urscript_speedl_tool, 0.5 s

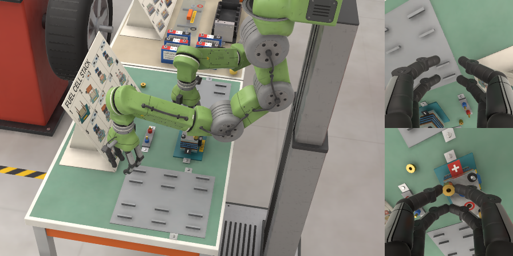R 33 1205 1360, 1 100 0, 87 -1 -50, 14, tips 17 -15 146, 18 15 146, -18 5 143, -18 -6 142. L -152 1188 1127, -3 100 -1, -83 -2 56, 28, tips 18 22 147, 18 -22 147, -18 -22 147, -18 22 146. Base. Camera 1296, 3 67 74, 100 -5 0

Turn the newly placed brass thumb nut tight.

speedl(in_tool([0.019, -0.032, 0.000, 0.01, 0.00, 2.14]), a=5) # right
rq_move(254) # right
set_thumb([0.000, 0.000, 0.000]) # right
set_index([0.000, 0.000, 0.000]) # right
set_middle([0.000, 0.000, 0.000]) # right
set_ring([0.000, 0.000, 0.000]) # right
speedl(in_tool([0.000, 0.000, 0.000, 0.00, 0.00, 0.00]), a=5) # left
rq_move(198) # left
set_thumb([0.000, 0.000, 0.000]) # left
set_index([0.000, 0.000, 0.000]) # left
set_middle([0.000, 0.000, 0.000]) # left
set_ring([0.000, 0.000, 0.000]) # left
set_base([0.000, 0.000, 0.000])
